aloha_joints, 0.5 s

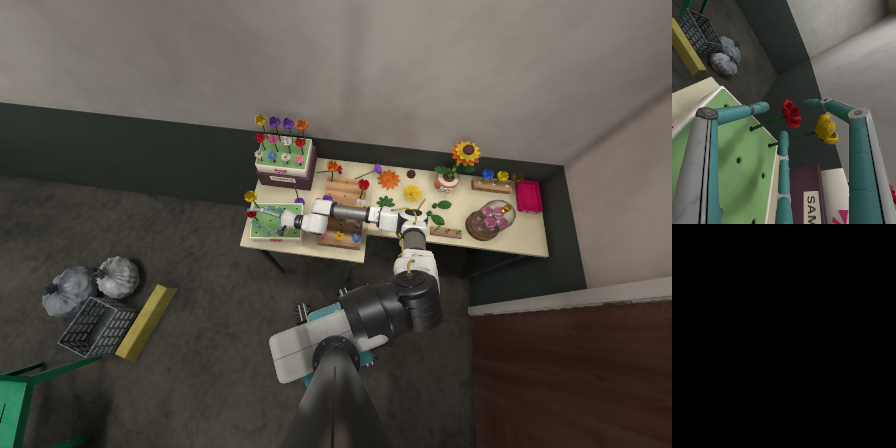R joints 40 32 -74 89 -147 0 -107, 569 151 127, 55 80 -22, 76 -38 52, 57, tips 0 -33 199, 34 20 200, -28 16 199. Torso joints 478. Base. Camera 30 -26 1177, 34 -12 -93, -34 -94 0
[0.698, 0.558, -1.283, 1.552, -2.573, 0.007, -1.859, 0.32, 0.000, -0.033, 0.199, 0.034, 0.020, 0.200, -0.028, 0.016, 0.199, 0.478, 0.000, 0.000, 0.000]

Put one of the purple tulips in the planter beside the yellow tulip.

[0.673, 0.621, -1.266, 1.623, -2.565, 0.012, -1.869, 0.34, 0.000, -0.036, 0.200, 0.032, 0.018, 0.200, -0.031, 0.018, 0.199, 0.478, 0.000, 0.000, 0.000]
